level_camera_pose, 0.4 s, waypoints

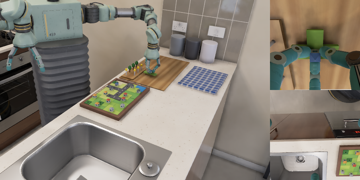R -445 460 999, 0 100 0, 87 0 50, 142, tips 0 -82 147, 71 41 147, -71 41 147. L 128 655 1407, 0 100 0, 100 0 2, 16, tips 0 17 146, 14 -8 146, -13 -7 145. Base. Camera 694, 2 49 87, 100 -5 0
R389615500500600500587500550142t500500500i500500500m500500500 L532664602500600500600500502016t500500500i500500500m500500500 B500500500

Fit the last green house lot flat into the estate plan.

L527658598500600500594500465001t500498499i497503498m501501500
